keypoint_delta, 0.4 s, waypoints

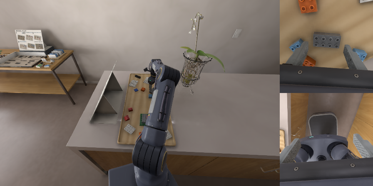R 404 232 -64, 0 100 0, 24 0 -97, 110. L 116 617 709, 0 100 0, 65 0 76, 73. Base. Head 76 44. Camera 678, 0 70 72, 100 0 0

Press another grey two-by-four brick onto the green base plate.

R500500500500500501500500501 L499522502499500500499500500 B500500500
